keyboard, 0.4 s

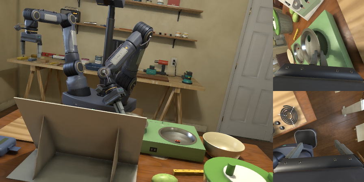R -606 191 1289, 0 100 0, -94 0 35, 110. L -19 381 1002, 52 76 -40, -60 65 46, 8. Base. Camera 502, 3 25 97, 99 -14 0

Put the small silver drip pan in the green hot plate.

L> f4 x7
